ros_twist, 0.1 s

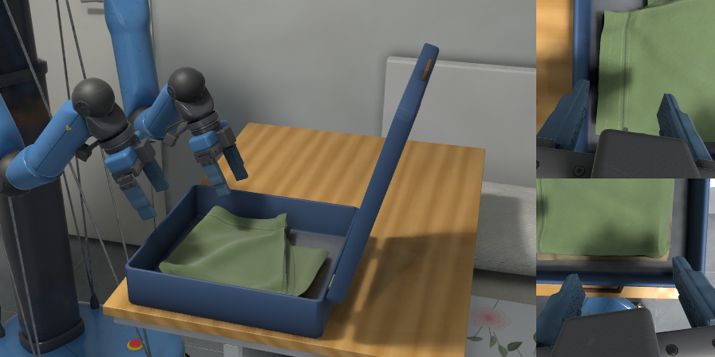R 510 -39 181, 28 31 -91, 63 -77 -6, 90. L 498 167 137, 41 16 -90, 37 -93 0, 70. Base. Camera 1593 -770 886, -64 61 -46, 69 72 -1

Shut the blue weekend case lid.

right_twist: {linear: {x: -0.014, y: -0.010, z: -0.001}, angular: {x: 0.00, y: 0.00, z: 0.00}}
right_gripper: {position: 0.090}
left_twist: {linear: {x: 0.026, y: 0.023, z: 0.005}, angular: {x: -0.15, y: -0.03, z: 0.12}}
left_gripper: {position: 0.070}
cmd_vel: {linear: {x: 0.000, y: 0.000}, angular: {z: 0.00}}
